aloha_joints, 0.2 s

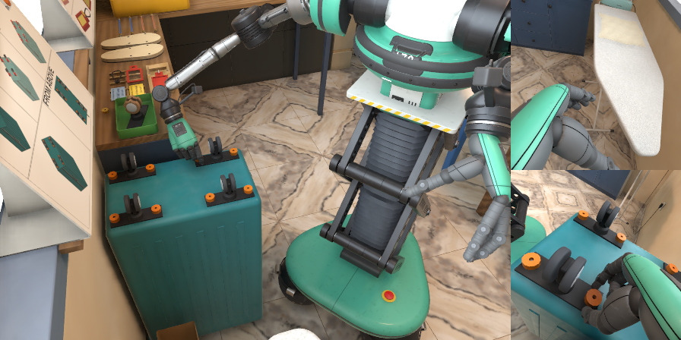R joints -5 60 -4 61 107 -78 -93, 287 -502 730, -21 12 -97, 52 85 0, 16, tips 16 26 124, 16 69 125, 6 44 66, -9 41 59, -22 41 53. L joints 70 65 -57 135 -136 97 -34, 484 211 1109, 59 -40 -70, -36 -91 21, 96, tips 15 12 123, 21 -106 124, 4 -106 125, -13 -107 122, -28 -104 102. Torso joints 299. Base. Camera 944 232 1568, -58 -45 -68, -60 80 -2
[1.225, 1.142, -0.999, 2.360, -2.376, 1.687, -0.600, 1.00, 0.015, 0.012, 0.123, 0.021, -0.106, 0.124, 0.004, -0.106, 0.125, -0.013, -0.107, 0.122, -0.028, -0.104, 0.102, -0.084, 1.039, -0.069, 1.058, 1.873, -1.359, -1.619, 0.16, 0.016, 0.026, 0.124, 0.016, 0.069, 0.125, 0.006, 0.044, 0.066, -0.009, 0.041, 0.059, -0.022, 0.041, 0.053, 0.299, 0.000, 0.000, 0.000]

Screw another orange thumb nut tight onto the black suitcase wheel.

[1.225, 1.142, -0.999, 2.360, -2.376, 1.686, -0.600, 1.00, 0.015, 0.012, 0.123, 0.021, -0.106, 0.124, 0.004, -0.106, 0.125, -0.013, -0.107, 0.122, -0.028, -0.104, 0.102, 0.276, 0.985, -0.337, 0.891, 1.636, -1.654, -1.981, 0.17, 0.016, 0.025, 0.124, 0.015, 0.069, 0.125, 0.006, 0.044, 0.071, -0.010, 0.041, 0.060, -0.021, 0.040, 0.057, 0.299, 0.000, 0.000, 0.000]
